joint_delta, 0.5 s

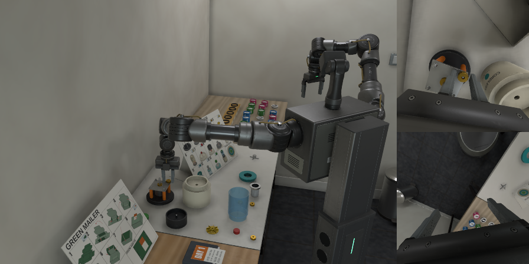R joints 140 33 -131 97 -76 39 144, 517 -326 382, 0 0 -100, 0 100 0, 110. L joints 103 65 -124 85 -69 7 -103, 475 566 91, 0 0 -100, -54 -84 0, 31. Torso joints 746. Base. Camera -1043 1168 1092, 81 -41 -42, -45 -89 0

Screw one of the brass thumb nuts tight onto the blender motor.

L465508559492472486851469 B500500500
